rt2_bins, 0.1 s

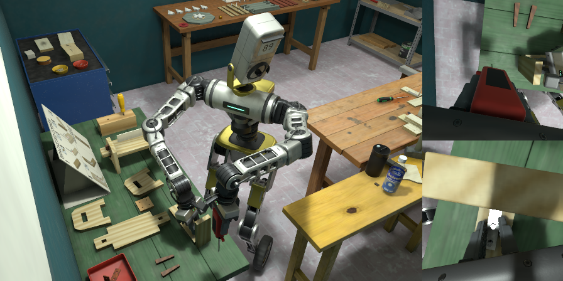R 516 38 860, 3 30 -95, 100 -7 1, 20. L 595 172 1054, 7 -6 -100, -63 -77 0, 42. Base. Camera 1267 475 1988, -70 -35 -63, -46 89 1

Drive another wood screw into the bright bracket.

0 128 128 128 128 128 128 209 128 128 128 128 128 128 181 128 128 128
